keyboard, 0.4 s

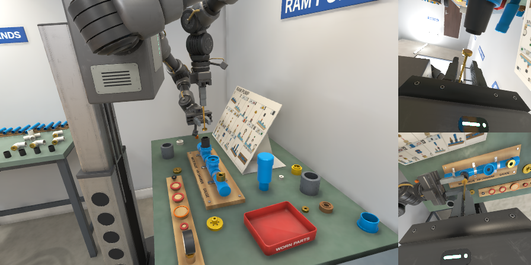R 1 216 824, 0 100 0, 21 0 -98, 5. L 0 301 834, 21 -9 -97, 98 -1 21, 30. Base. Camera 491, -2 38 92, 100 6 0

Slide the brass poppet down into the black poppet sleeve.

R> x5 L> a2 w9 z6
